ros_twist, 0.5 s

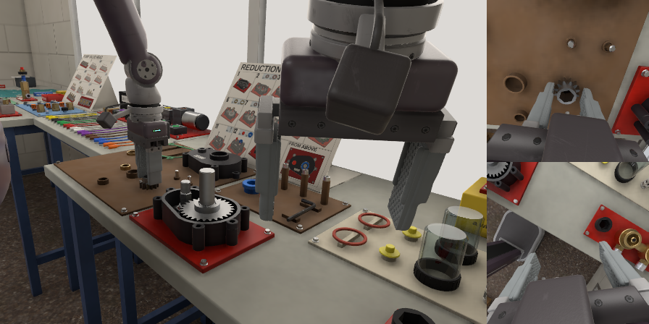R 309 -431 1057, 23 19 -95, 65 -76 0, 94. L 419 81 912, 0 0 -100, -8 -100 0, 43. Base. Camera 82 -561 1168, 66 69 -30, 73 -69 3

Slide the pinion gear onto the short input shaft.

right_twist: {linear: {x: 0.000, y: 0.000, z: 0.000}, angular: {x: 0.00, y: 0.00, z: 0.00}}
right_gripper: {position: 0.094}
left_twist: {linear: {x: 0.001, y: 0.000, z: 0.000}, angular: {x: 0.00, y: 0.00, z: 0.00}}
left_gripper: {position: 0.000}
cmd_vel: {linear: {x: 0.000, y: 0.000}, angular: {z: 0.000}}
